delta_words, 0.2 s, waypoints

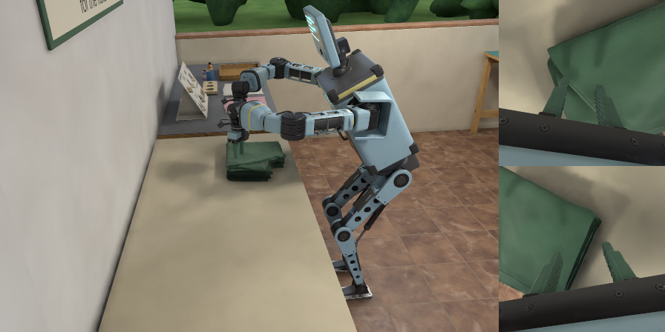R -86 836 2038, -10 92 -38, -66 22 72, 59. L -73 852 1787, -1 100 -1, 52 1 86, 38. Base. Camera 1764, -1 46 89, 100 3 0

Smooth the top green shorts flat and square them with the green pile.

R left 9 down 3 near 12 tipaway 4 cw 8 tipright 2 close 3 L left 9 up 1 away 1 ccw 7 B500500500
